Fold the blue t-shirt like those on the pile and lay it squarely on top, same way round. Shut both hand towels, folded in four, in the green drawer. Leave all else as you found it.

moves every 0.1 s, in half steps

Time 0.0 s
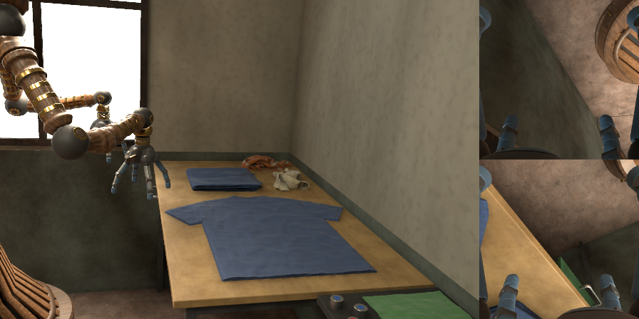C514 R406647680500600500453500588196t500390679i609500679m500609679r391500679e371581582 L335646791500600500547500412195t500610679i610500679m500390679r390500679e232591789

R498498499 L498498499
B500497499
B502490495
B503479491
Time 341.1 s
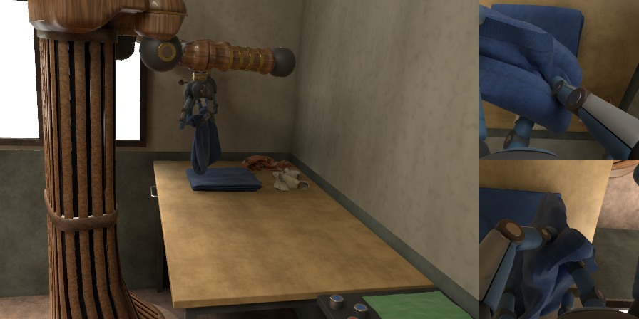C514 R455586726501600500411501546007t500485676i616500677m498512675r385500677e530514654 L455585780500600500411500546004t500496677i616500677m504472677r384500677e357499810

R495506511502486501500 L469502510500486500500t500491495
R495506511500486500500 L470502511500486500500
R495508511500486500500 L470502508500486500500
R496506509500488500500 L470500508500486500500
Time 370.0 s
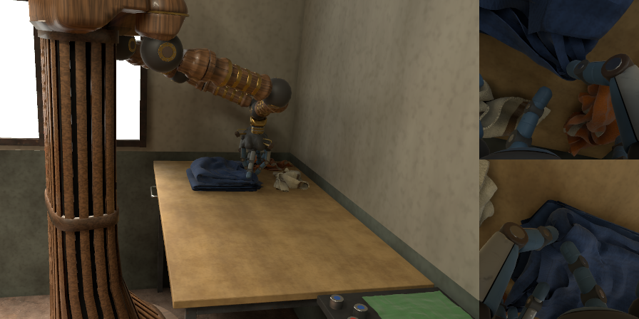C514 R521643750499600500402499519010t500486679i646500657m500515679r354500657e528540649 L521646807500600500402500519035t500527679i646500657m500473678r354500657e423539798

Rt500505500m500494500
Rt500505500m500494499
Rt500505500m500494499
Rt500505500m500493501
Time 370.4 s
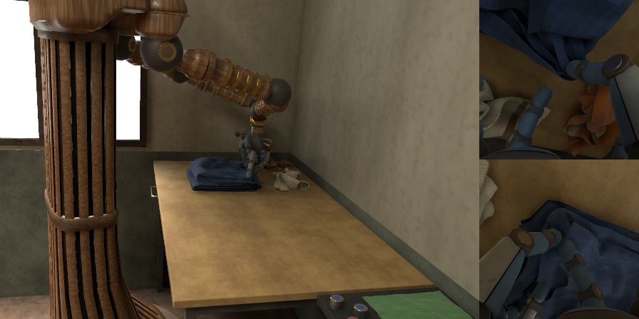C514 R521643750499600500402499519000t500491679i646500657m500510679r354500657e528540649 L521646807500600500402500519035t500527679i646500657m500473678r354500657e423539798

Rt500505500m500494502
Rt500506501m500492500
Rt500506499m500492497
Rt500508495i497500503m500486494r504500503
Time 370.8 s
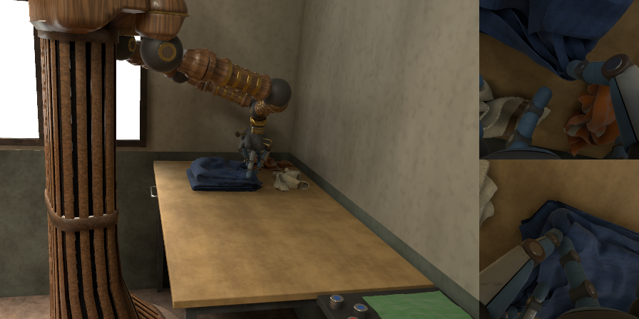C514 R521643750499600500402499519000t500493682i646500657m500508683r354500657e528540649 L521646807500600500402500519035t500527679i646500657m500473678r354500657e423539798

Rt500511492i493500506m500481490r507500506
Rt500512492i493500506m500480490r508500506
Rt500512493i492500506r508500506
Ri492500506r508500506
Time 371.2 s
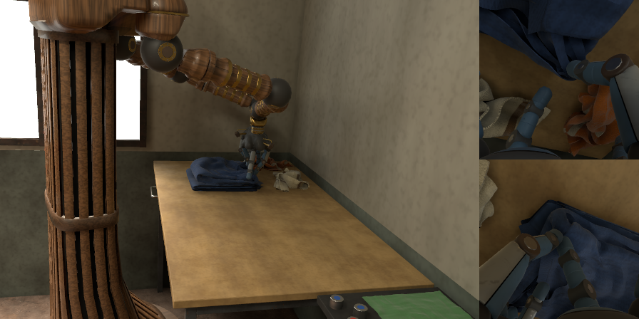C514 R521643750499600500402499519000t500493681i639500663m500507682r362500664e528540649 L521646807500600500402500519035t500527679i646500657m500473678r354500657e423539798

Ri492500506r508500505
Ri492500505r508500505
Ri492500505r508500505
Ri492500505r508500505
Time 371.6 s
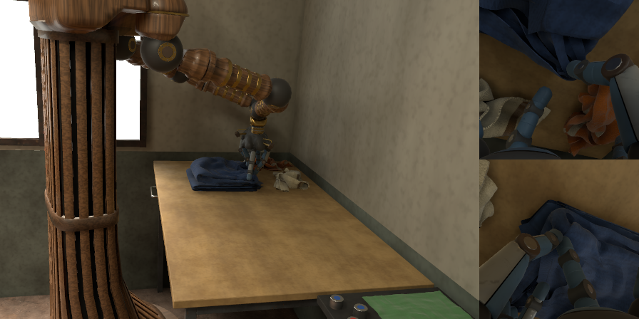C514 R521643750499600500402499519000t500493681i628500671m500506682r372500671e528540649 L521646807500600500402500519035t500527679i646500657m500473678r354500657e423539798

Ri492500505r508500505
Ri493500504r509500504
Rr508500504
hold
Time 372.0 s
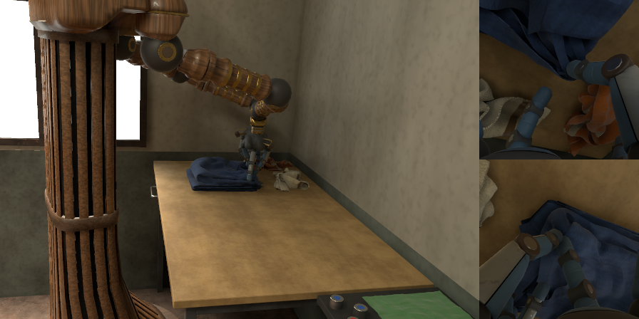C514 R521643750499600500402499519000t500493681i621500675m500506682r382500675e528540649 L521646807500600500402500519035t500527679i646500657m500473678r354500657e423539798

Ri498500501
Ri498500501
hold
Rr501500500
Ri499500500
hold
Ri498500500
Ri497500501
hold
Rt500510494i501500500m500484492r498500499
R498496496t500498498i511500494m500496497r488500494
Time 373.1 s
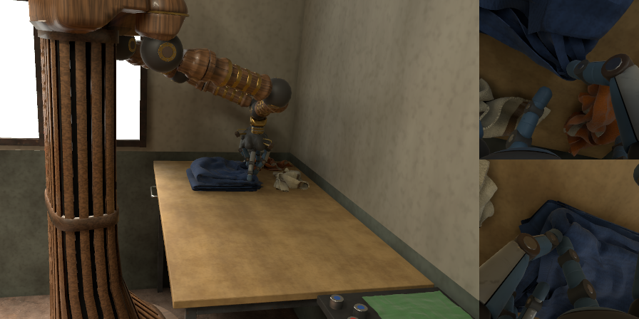C514 R521643750499600500402499519000t500492681i617500677m500506682r384500677e528540649 L521646807500600500402500519035t500527679i646500657m500473678r354500657e423539798

Rt500486499i520500488m500515501r477500487
R500494497t500482499i526500483m500524498r478500487
R500494497t500483500r484500489
R500494497t500489499i513500490m500518497r488500491
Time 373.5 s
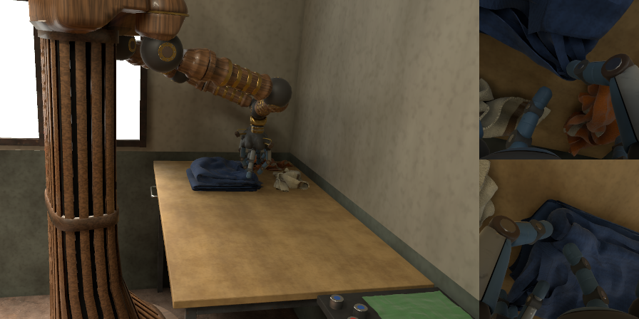C514 R520642749500600500402499519032t500473680i642500661m500524679r361500663e529540649 L521646807500600500402500519035t500527679i646500657m500473678r354500657e423539798

hold
R500494497
Ri501500499
hold
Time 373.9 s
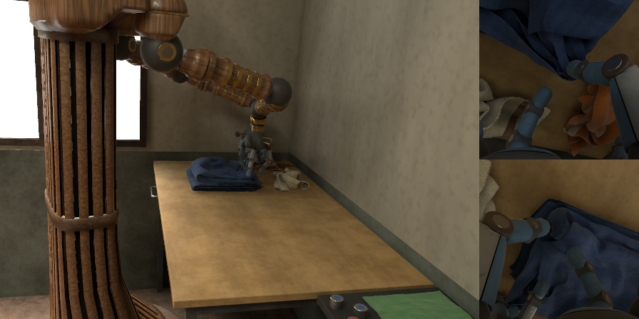C514 R521641750499600500402499519040t500470679i646500657m500529679r355500658e529540649 L521646807500600500402500519035t500527679i646500657m500473678r354500657e423539798

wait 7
R498502496
R498504496
R498506496
R498506496
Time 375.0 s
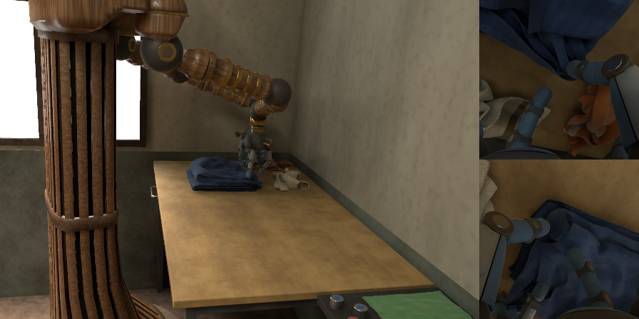C514 R520642749499600500402499519040t500470679i646500657m500529679r355500658e528540649 L521646807500600500402500519035t500527679i646500657m500473678r354500657e423539798

R499508494
R499508494
R499508494
R499508494
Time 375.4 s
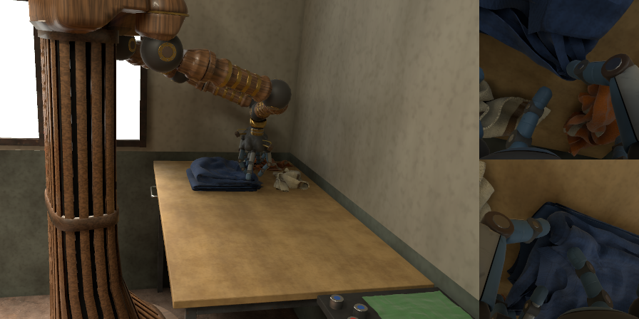C514 R520645749499600500402499519040t500470679i646500657m500529679r355500658e528542649 L521646807500600500402500519035t500527679i646500657m500473678r354500657e423539798

R498508496
R498506496
R498506496
R498504496
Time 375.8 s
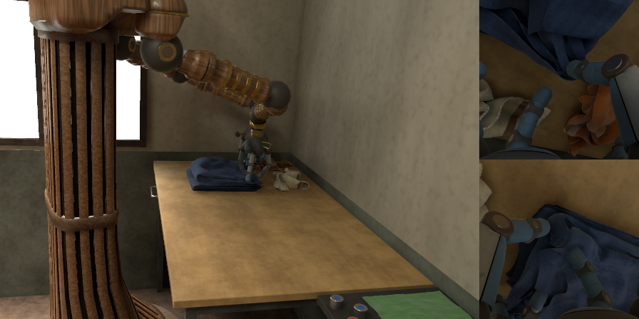C514 R520646749499600500402499519040t500470679i646500657m500529679r355500658e528543649 L521646807500600500402500519035t500527679i646500657m500473678r354500657e423539798

R498502496
hold
hold
Rm499501501
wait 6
Rm501500500
Rt500504500m501495499
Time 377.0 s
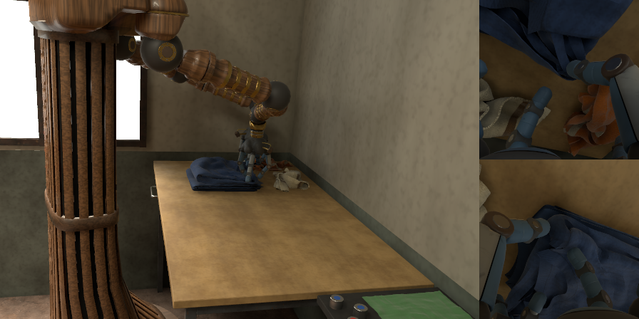C514 R520647748499600500402499519040t500470679i646500657m500530679r355500658e528543649 L521646807500600500402500519035t500527679i646500657m500473678r354500657e423539798

R500500497t500505500m500494499
R500502497t500505500m500494500
R500502497t500505500m500495500
R500502497t500505500m500495500
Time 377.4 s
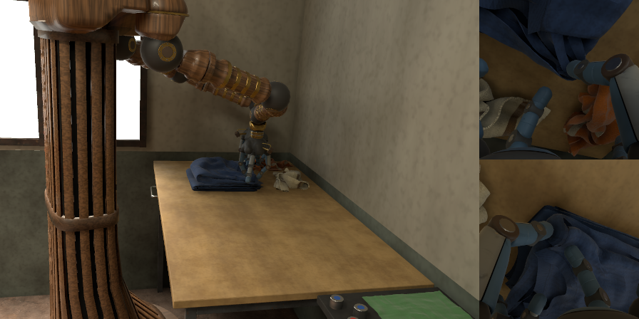C514 R520648748499600500402499519029t500476679i646500657m500524679r355500658e528543649 L521646807500600500402500519035t500527679i646500657m500473678r354500657e423539798

R498504496t500505500m500495500
Rt500505500m500495500
R500500497t500505500m500494500
Rt500505500m500494500
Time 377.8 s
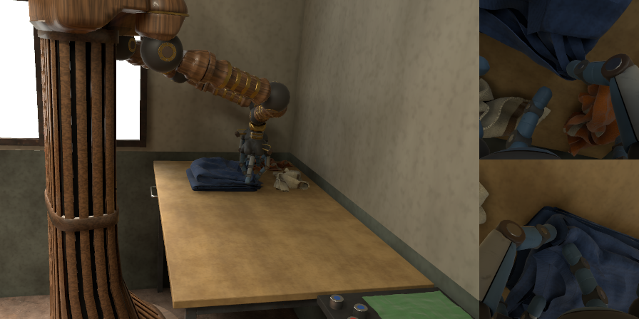C514 R520648748499600500402499519017t500482679i646500657m500519680r355500658e527544649 L521646807500600500402500519035t500527679i646500657m500473678r354500657e423539798

Rt500506499m500493499
Rt500506500m500493499
Rt500506500m500493499
Rt500505500m500493499
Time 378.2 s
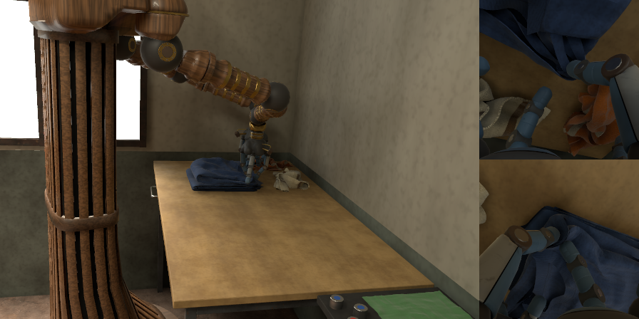C514 R520648748499600500402499519007t500488680i646500657m500514681r355500658e527544649 L521646807500600500402500519035t500527679i646500657m500473678r354500657e423539798

Rt500507499m500492499
Rt500508499m500490500
Rt500508499m500495497
Rt500508496i499500501m500488493
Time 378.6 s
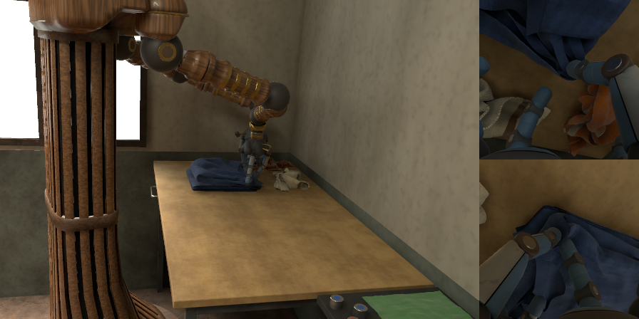C514 R520648748499600500402499519004t500491682i646500657m500514683r355500658e527544649 L521646807500600500402500519035t500527679i646500657m500473678r354500657e423539798

Rt500512494i495500504m500481492r503500502
Rt500513492i492500506m500476490r507500506
Ri492500506r510500508
Ri492500506m501477489r508500506
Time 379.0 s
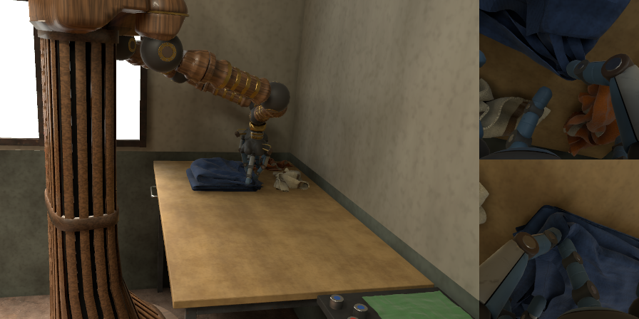C514 R520648748499600500402499519002t500490682i638500663m499512684r365500667e527544649 L521646807500600500402500519035t500527679i646500657m500473678r354500657e423539798

Ri492500506r506500504
Ri492500505r503500502
Ri492500505
Ri492500505
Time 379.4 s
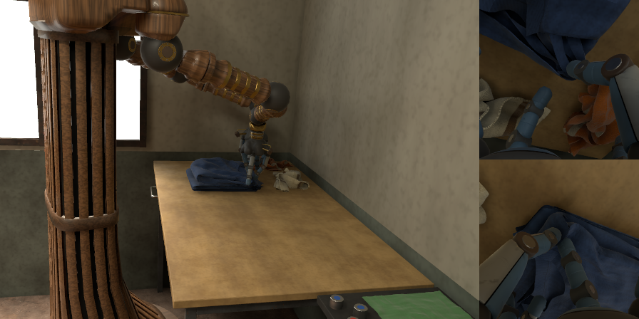C514 R520648748499600500402499519002t500490682i629500669m500511684r373500673e527544649 L521646807500600500402500519035t500527679i646500657m500473678r354500657e423539798

Ri493500504r498500498
Ri493500504
Ri493500504
Ri494500503
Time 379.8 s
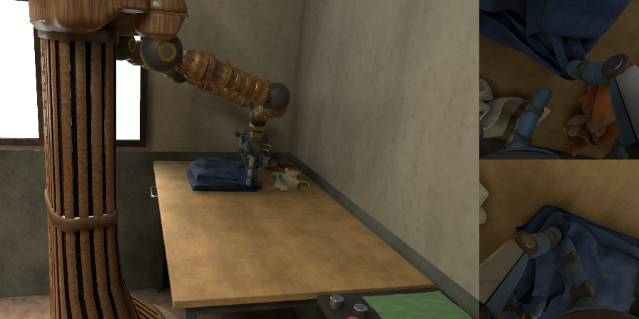C514 R520648748499600500402499519001t500490682i622500674m500511684r377500675e527544649 L521646807500600500402500519035t500527679i646500657m500473678r354500657e423539798

Ri494500503
hold
Ri497500502
hold
R500496497 L500498497
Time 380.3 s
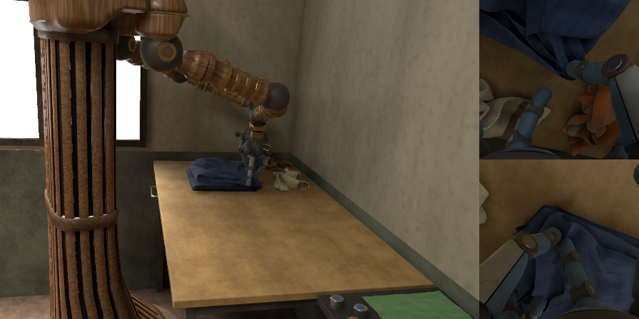C514 R520648748499600500402499519001t500490682i616500677m500511684r377500675e527544649 L521646807500600500402500519035t500527679i646500657m500473678r354500657e423539798

R505492496 L501500498
R508490496 L504500498
R510490497 L504498498
R510490497e499492509 L504498498
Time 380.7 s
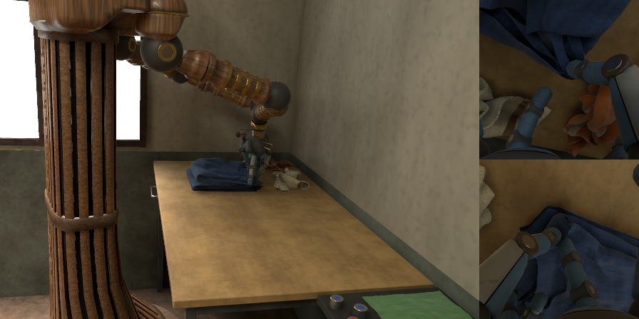C514 R522647748499600500402499519001t500490682i615500677m500511684r377500675e528543648 L522646807499600500402500519035t500527679i646500657m500473678r354500657e424540797

R511490495 L506500499
R508492496 L506500499
R508494496 L506500499
R510496497500500503500 L504500501
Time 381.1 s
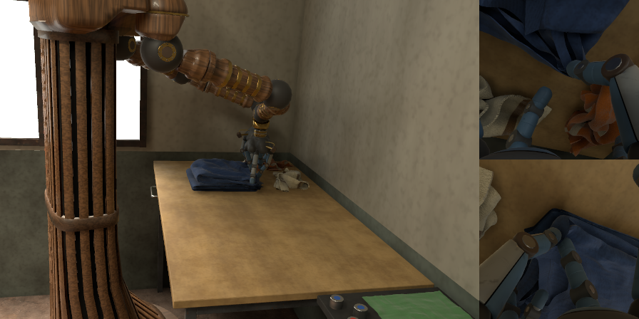C514 R524646748499600500402499519001t500490682i615500677m500511684r377500675e529542648 L523647808499600500402499519035t500527679i646500657m500473678r354500657e425540796

R512498496 L504500501
R512500496502500504500 L504500501
R510500497501500506500 L506500499
R510498497501500506500 L506500499
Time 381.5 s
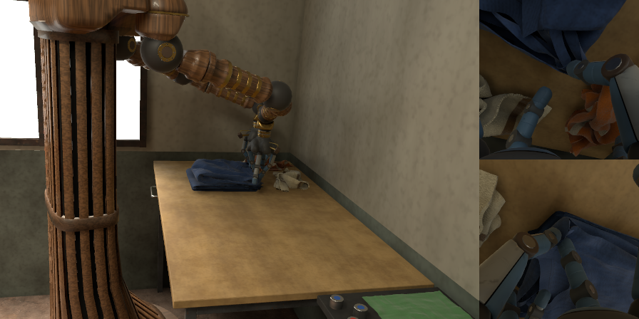C514 R527646748495600501402495519001t500490682i615500677m500511684r377500675e529543647 L525648808499600500402499519035t500527679i646500657m500473678r354500657e427541795

R508498499501500506500 L506500499
R510500497502500504500 L506500499
R510502497502500504500 L507500500
R510500497501500506500 L506502502
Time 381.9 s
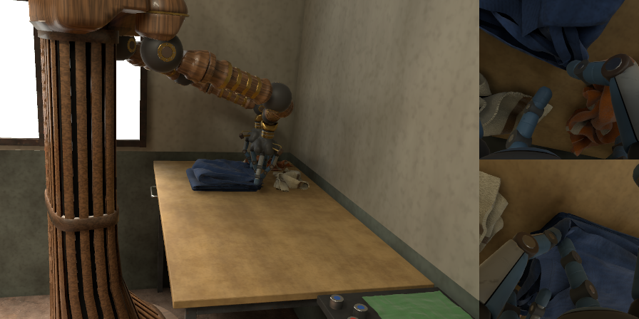C514 R529646748491600502402491519001t500490682i615500677m500511684r377500675e529544647 L526649809499600500402499519035t500527679i646500657m500473678r354500657e429541794

R507500497501500506500 L504502501
R507502497502500504500 L506500499
R507502497502500504500 L506500499
R508504496501500506500 L506502499
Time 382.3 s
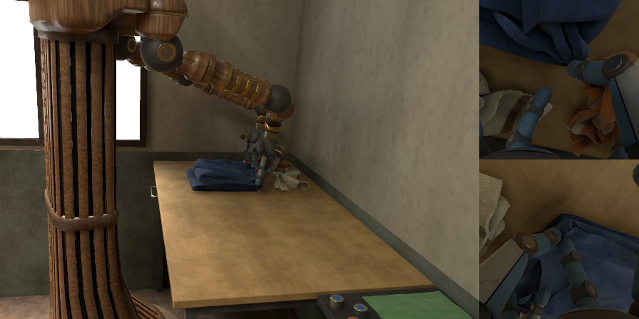C514 R530647748487599503403487519001t500490681i615500677m500511684r377500675e528545646 L528649810499600500402499519035t500527679i646500657m500473678r354500657e431542793

R508504496501500506500 L503502500
R507506497502500504500 L503500500
R507504497502500504500 L504500501
R504504498 L506500499
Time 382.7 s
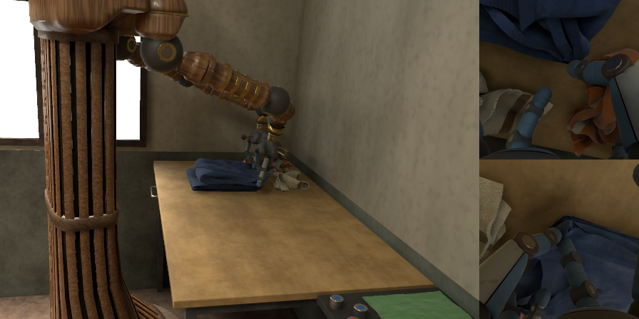C514 R532648748483599503403483519001t500490681i615500677m500511684r377500675e528547646 L529650810499600500402499519035t500527679i646500657m500473678r354500657e432543792

R506504499500500503500 L504500498
R504506498500500503500 L502500497
R505506496500500503500 L503500500
R503504495500502503500
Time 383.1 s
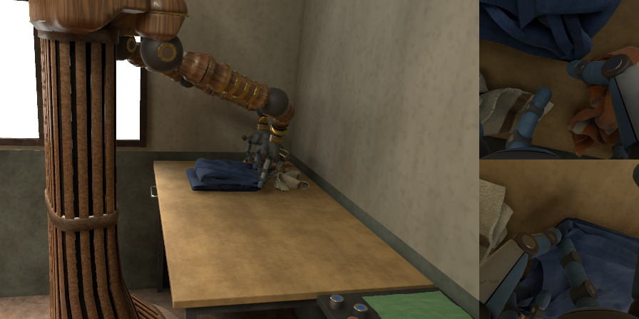C514 R533650748481598503404480519001t500491681i615500677m500511684r377500675e526548647 L530651811499600500402500519035t500527679i646500657m500473678r354500657e434543791

hold
L500498497
R500498497
hold
hold
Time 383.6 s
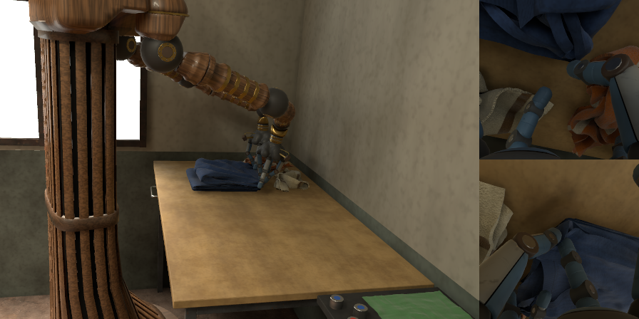C514 R533650748480598504404480520001t500491681i615500677m500511684r377500675e526549647 L530651811500600500402500519035t500527679i646500657m500473678r354500657e434543790

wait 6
Rr494500497
R502498497t500511493i504500498m500482490 L500490497
R504498498t500498496i516500491m500498495r488500492 L501484498
R506498499t500484499i521500488m500511495r484500488 L501482498
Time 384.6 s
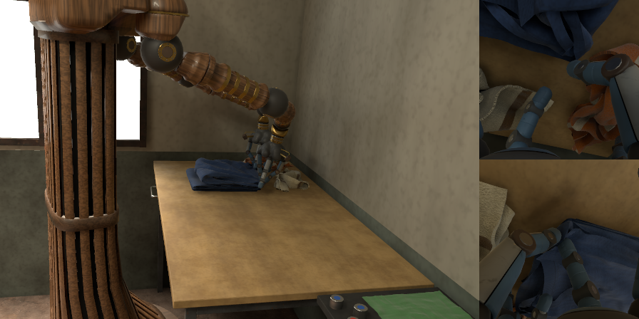C514 R534650749480598504404480520004t500489680i624500673m500512683r369500670e526549648 L531649811500600500402500519035t500527679i646500657m500473678r354500657e434543791

R506498499t500484498i521500487m500516495r487500491 L500482497
R506496499t500484499i518500487m500518496 L500482497e513490495
R504496498t500493500m500511500r495500496 L500482497
R504496498t500498500r493500494 L498480496
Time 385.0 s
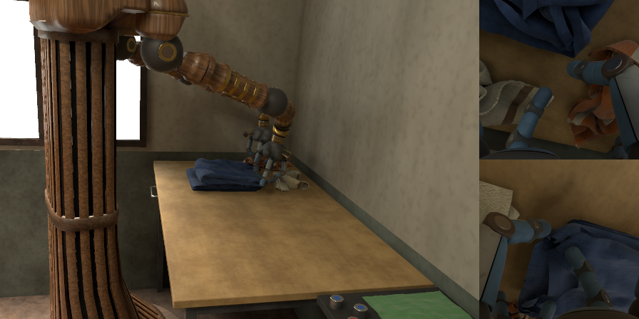C514 R535650749480598504404480520036t500472679i645500659m500528678r358500661e526549649 L531646811500600500402500519035t500527679i646500657m500473678r354500657e434540792

R506498499 L495480497
R506498499r497500497 L493482495
R504498498 L491482496
R510496497 L488480496
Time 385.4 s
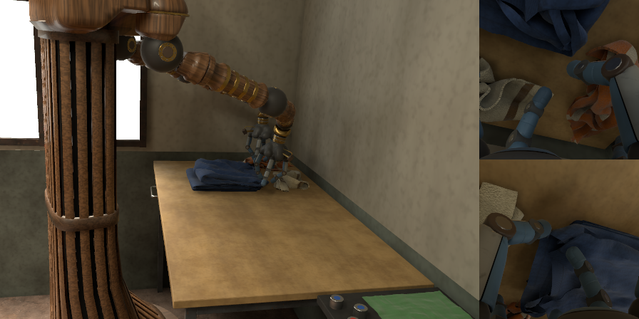C514 R537650749480598504404480520036t500472679i646500658m500528679r354500658e525549649 L529642811500600500402500519035t500527679i646500657m500473678r354500657e432538794

R516494499 L483480496
R516492499 L483480493
R512492496 L482482495
R512488494 L479482495
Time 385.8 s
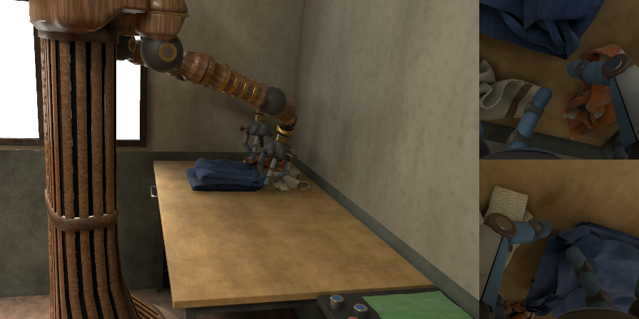C514 R540649749480598504404480520036t500473679i646500658m500528679r354500657e525548651 L526639810500600500402500519035t500527679i646500657m500473678r354500657e427536797

R509482494e499490509 L479486492
R506478495e501486508 L480488493
R505474493 L480490493
R505472493 L482492495500500503500e504494501
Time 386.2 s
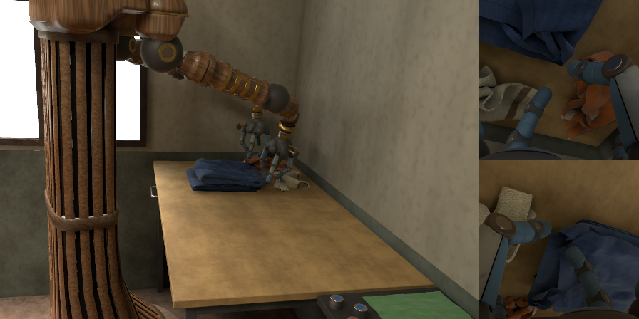C514 R542644749481598504404480520036t500473679i646500658m500528679r354500657e527545649 L521637809499600500402499519035t500527679i646500657m500473678r354500657e422535800

R503472492502498501500 L483494493501500506500
R501474491500498503500 L484494491501500506500
R502476490500500503500 L481496492501500506500
R499474492502500504500 L480496493501500506500
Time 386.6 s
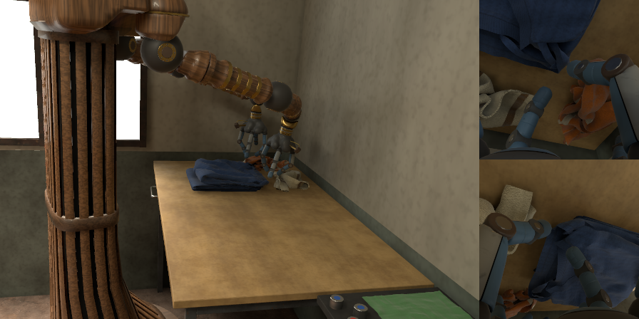C514 R543639747479598504404479519036t500473679i646500658m500528679r354500657e529543647 L518636808495600501402495519035t500527679i646500657m500473678r354500657e421533800

R496474492501500506500 L480496493501500506500
R495474489501500506500 L483494493501500506500
R496476488 L483496493501500506500
R495478487502500504500 L481496492501500506500
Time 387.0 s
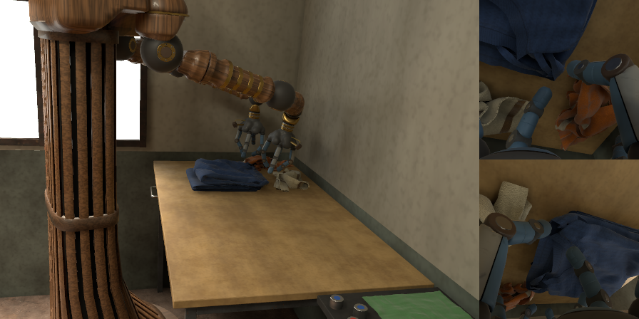C514 R542634746476597505405476519036t500473679i646500658m500528679r354500657e531542644 L514636807491600502402491519035t500527679i646500657m500473678r354500657e420532801

R492478487501500506500 L481496492501500506500
R491478489e503490500 L483496493501500506500
R491478489500500503500 L483498493501500506500
R489478488501500506500 L483498493
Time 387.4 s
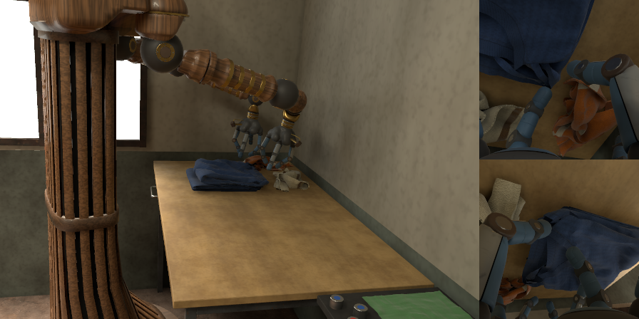C514 R540630744473596506406473519036t500473679i646500658m500528679r354500657e533540640 L510636806488599502403487519035t500527679i646500657m500473678r354500657e419532802

R489480488 L486496492500500503500e510498497
R488480486500498503500 L491496496e515496496
R488482486500498503500
R489484488502500504500 L500498497
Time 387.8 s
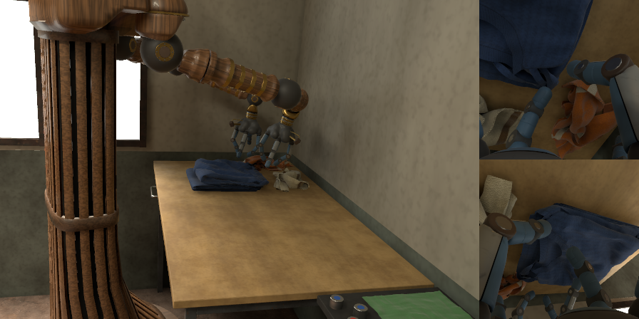C514 R538626742471596506406470518036t500473679i646500658m500528679r354500657e535539637 L509636806487599502403486519035t500527679i646500657m500473678r354500657e419531802

R490484490
R493490493500500503500 L500498497502500501500
hold
hold
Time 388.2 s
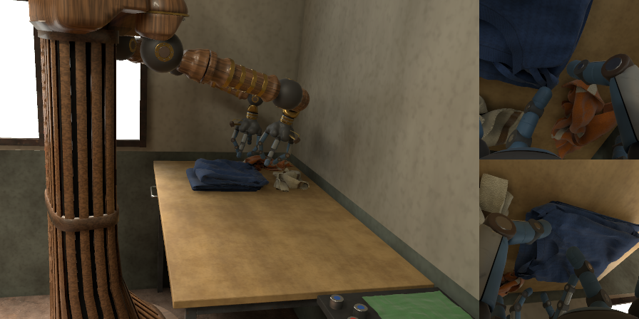C514 R537624741470595507407469518036t500473679i646500658m500528679r354500657e536539635 L509636806486599503403486519035t500527679i646500657m500473678r354500657e419531802

R497498498
Lt500498500m500502501
L496500492500500497500t500497499m500502499r501500501
L491504489t500493497i497500502m500509496r504500504
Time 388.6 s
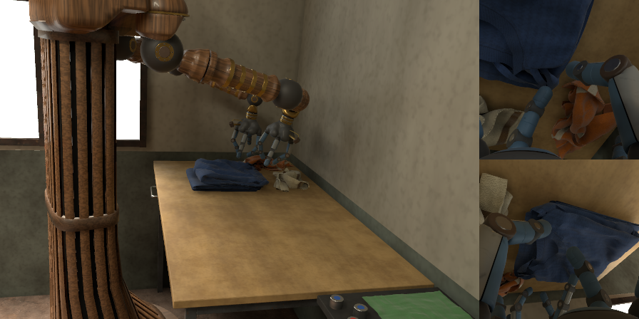C514 R536624741469595506407469518036t500473679i646500658m500528679r354500657e536539635 L508636806487599503403487519031t500525679i646500658m500474678r354500658e418531802

L488506486498500496500t500498499i499500500m500502499r500500501
L489506488499500494500t500495498i499500501m500507497r503500502
L489508488499500494500t500493497i493500506m500511495r504500504
L490510486499500494500t500503501i502500499m500497502r498500498
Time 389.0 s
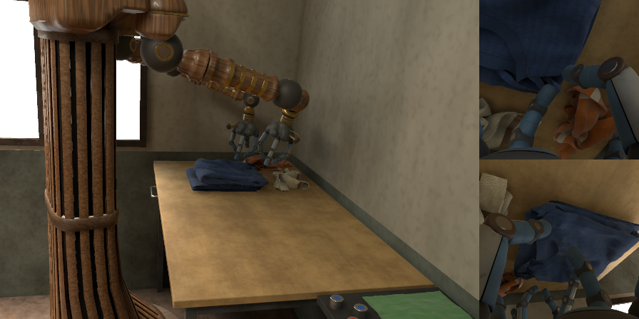C514 R536624741469595506407469518036t500473679i646500658m500528679r354500657e536539635 L506638803491600502402491519014t500518676i642500661m500484674r360500663e414532804

L490512486499500494500t500505503
L489514488499500494500t500507503
L492514490499500494500
L493512493499500494500
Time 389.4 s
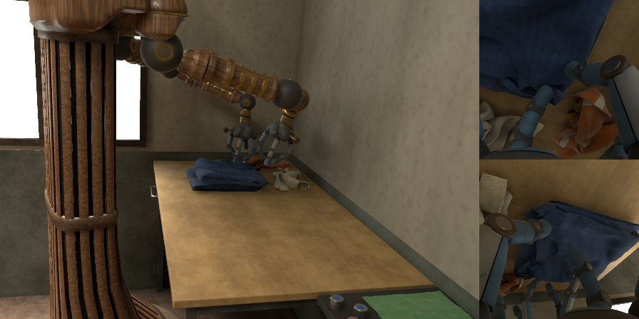C514 R536624741469595506407469518036t500473679i646500658m500528679r354500657e536539635 L505642801495600501402495519030t500525679i645500659m500475678r355500658e410535804

L493512493498500496500
L495514494498500496500
L497516493
L496516495500500497500
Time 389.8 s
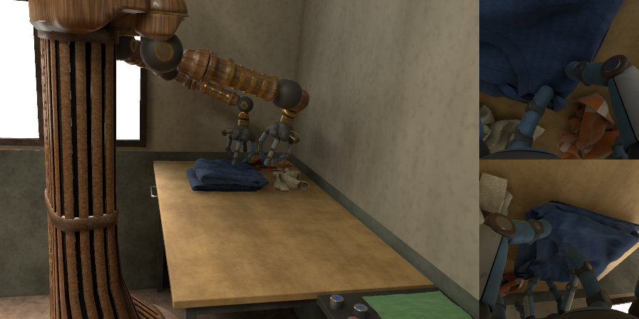C514 R536624741469595506407469518036t500473679i646500658m500528679r354500657e536539635 L504645800497600500402497519030t500525679i645500659m500475679r354500658e408538804

L496514495501500496500
L496514495e502508497
L498512496500500497500e508508496
L498510499
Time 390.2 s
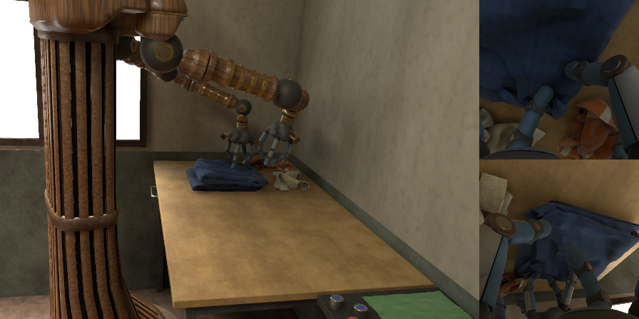C514 R536624741469595506407469518036t500473679i646500658m500528679r354500657e536539635 L504648800499600500402499519030t500525679i645500659m500475679r354500658e406539804

L498506499
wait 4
Lt500500501
hold
L500500497
hold
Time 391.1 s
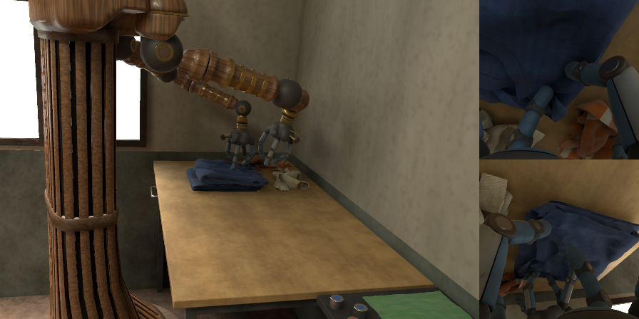C514 R536624741469595506407469518036t500473679i646500658m500528679r354500657e536539635 L504650800500600500402500519029t500524679i645500659m500475679r354500658e406540804

L498498496
hold
hold
L500498497
hold
L500500497t500501499
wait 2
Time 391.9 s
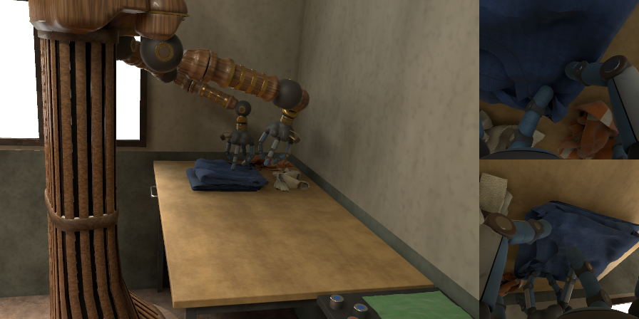C514 R536624741469595506407469518036t500473679i646500658m500528679r354500657e536539635 L504650800500600500402500519030t500525678i645500659m500475679r354500658e406540804

hold
Li501500499m500501499
Lt500496498i499500501m500507497r503500503
Lt500492497i495500504m500512495r508500506
Lt500492497i491500507m500511495
L500500497i491500507r508500506
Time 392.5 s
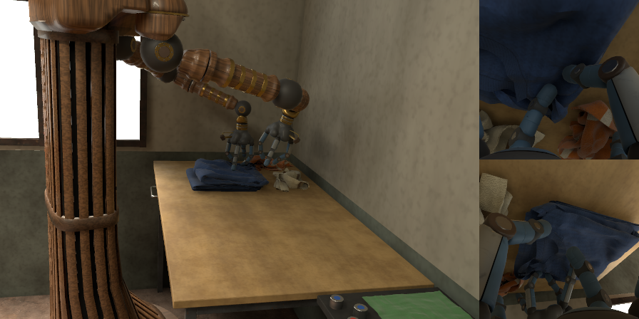C514 R536624741469595506407469518036t500473679i646500658m500528679r354500657e536539635 L504650800500600500402500519017t500520676i642500662m500483675r359500662e406540804

Li492500506r508500506
L500500497t500499500i492500506m500502500r508500505
Li492500505r508500505
L500500497i493500505r508500505
